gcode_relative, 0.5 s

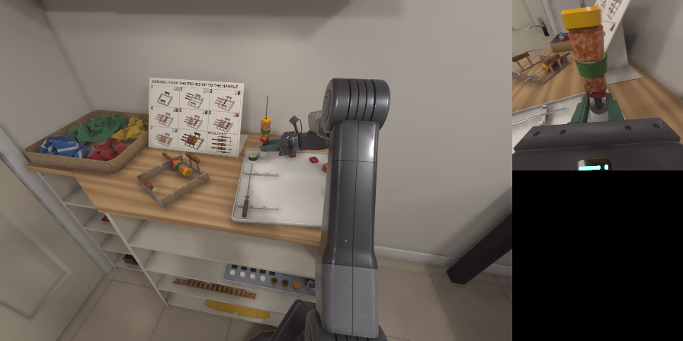R 506 513 184, -30 89 -35, 95 32 0, 30. Base. Head 40 39. Camera -102 56 673, 60 49 -63, 64 -77 0

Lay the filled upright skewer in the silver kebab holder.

G91 G1 X0.1 Y0.6 Z9.2 A0.3 B0.3 C0.5 S0.0
